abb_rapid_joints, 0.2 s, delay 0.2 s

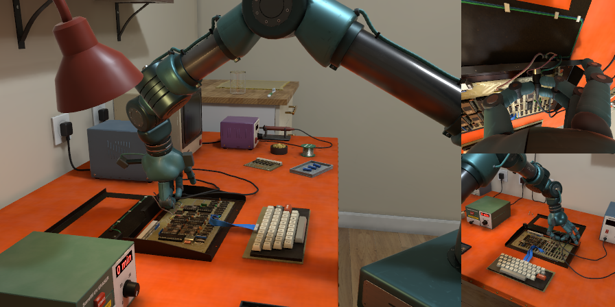R joints -37 54 77 28 46 55, 631 311 24, 19 -27 -94, 75 -58 32, 7, tips 0 -16 129, 35 78 145, 12 11 131, -12 8 130, -35 78 145. Camera -307 740 429, 81 -51 -27, -53 -85 0
MoveAbsJ [-37.2,54.2,77.4,28.2,45.8,54.7], vmax, fine, tool0;
g_MoveTo 6.9;
Set_thumb [0.0,-15.8,128.6];
Set_index [34.5,77.5,144.9];
Set_middle [11.5,10.5,131.3];
Set_ring [-11.5,8.0,130.4];
Set_little [-34.5,78.3,145.0];

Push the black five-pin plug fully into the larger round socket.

MoveAbsJ [-36.3,54.6,76.8,28.2,45.7,53.8], vmax, fine, tool0;
g_MoveTo 0.0;
Set_thumb [0.0,-7.6,124.1];
Set_index [34.5,77.6,144.8];
Set_middle [11.5,2.0,126.6];
Set_ring [-11.5,2.6,127.8];
Set_little [-34.5,78.6,145.1];
